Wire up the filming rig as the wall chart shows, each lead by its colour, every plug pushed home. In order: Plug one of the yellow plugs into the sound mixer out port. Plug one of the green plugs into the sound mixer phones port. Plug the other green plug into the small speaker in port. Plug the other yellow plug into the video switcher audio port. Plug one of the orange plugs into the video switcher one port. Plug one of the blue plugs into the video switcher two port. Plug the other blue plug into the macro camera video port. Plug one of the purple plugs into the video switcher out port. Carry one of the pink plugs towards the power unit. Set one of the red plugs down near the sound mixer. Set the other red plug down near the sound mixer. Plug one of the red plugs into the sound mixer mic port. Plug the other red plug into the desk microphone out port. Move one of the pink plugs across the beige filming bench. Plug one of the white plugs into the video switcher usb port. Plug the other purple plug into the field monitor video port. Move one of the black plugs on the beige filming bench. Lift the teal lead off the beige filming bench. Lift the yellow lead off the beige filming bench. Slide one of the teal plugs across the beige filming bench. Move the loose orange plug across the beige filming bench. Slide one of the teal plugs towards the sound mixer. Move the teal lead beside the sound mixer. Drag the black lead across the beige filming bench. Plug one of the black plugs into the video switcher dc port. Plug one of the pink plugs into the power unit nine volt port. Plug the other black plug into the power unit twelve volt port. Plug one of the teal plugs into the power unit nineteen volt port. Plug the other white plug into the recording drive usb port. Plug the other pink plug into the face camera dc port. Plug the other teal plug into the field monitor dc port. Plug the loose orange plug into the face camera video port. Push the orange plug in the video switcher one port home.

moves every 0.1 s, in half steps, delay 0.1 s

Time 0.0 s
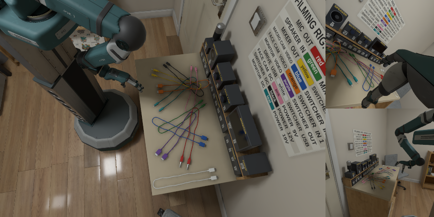C568 R471703363545588484580452463096t515488623i521606624m504606625e480607355

hold
R517496503503498502500
R545492506510494506500
R577480519518492508500
R598464539526488511500
R599448560531488511500
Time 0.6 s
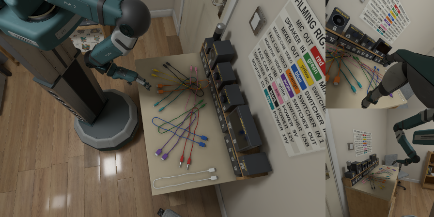C568 R482700366542591494583459462096t515488623i521606624m504606625e484596359

R585436580532488509500
R568432593532490505500
R557430601533490503500
R553428600532492500500
R555424597530494501500
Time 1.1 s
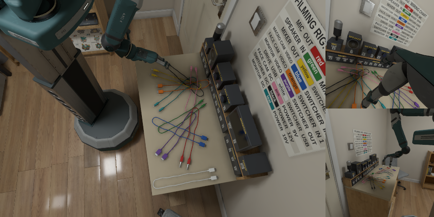C568 R501684390535590524589476462096t515488623i521606624m504606625e486564381

R558420592527494502500
R560414588524496502500
R558408583520496505500
R554402578517496507500
R547394574516496509500
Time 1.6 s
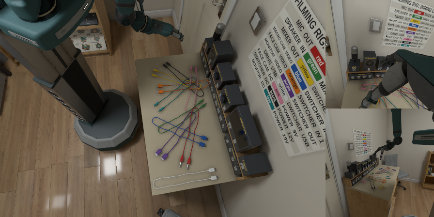C568 R516662413531584545591487461096t515488623i521606624m504606625e474537396

R537388571513496510500
R527384565510496511500
R517378561508496510500
R507374555507496511500
R494372550506496510500
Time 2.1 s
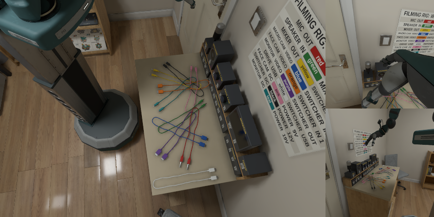C568 R524631430522581554593499463096t515488623i521606624m504606625e449514399

R484374544506496510500
R473378538505496512500
R469396528503498511500
R473424519502498508500
R482456510
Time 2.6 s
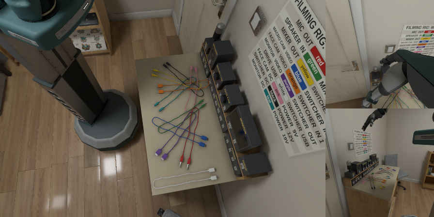C568 R518601439514581557593509465096t515488623i521606624m504606625e421503393

hold
R500498504
hold
hold
hold
